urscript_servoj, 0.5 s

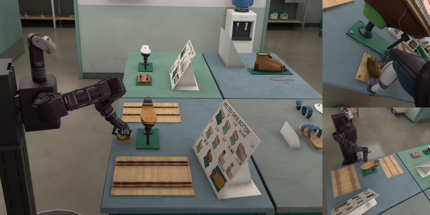R joints 103 -4 -127 110 66 -80 148, 429 44 12, 0 0 -100, 88 -48 0, 32, tips 13 9 92, 13 70 92, 5 37 63, -8 34 56, -18 33 50. Torso joints 598. Base. Camera 137 -1671 970, 26 87 -41, 96 -27 2
servoj([1.8046, -0.0621, -2.2188, 1.9145, 1.1606, -1.3959, 2.5812])
rq_move(154)
set_thumb([0.013, 0.009, 0.092])
set_index([0.013, 0.070, 0.092])
set_middle([0.005, 0.037, 0.063])
set_ring([-0.008, 0.034, 0.056])
set_little([-0.018, 0.033, 0.050])
set_torso([0.598])
set_base([0.000, 0.000, 0.0000])

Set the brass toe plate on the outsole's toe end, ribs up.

servoj([1.7923, -0.0658, -2.2252, 1.9078, 1.1499, -1.3943, 2.5858])
rq_move(172)
set_thumb([0.013, 0.013, 0.090])
set_index([0.013, 0.065, 0.091])
set_ring([-0.009, 0.034, 0.055])
set_little([-0.017, 0.033, 0.050])
set_base([0.000, 0.000, 0.0001])
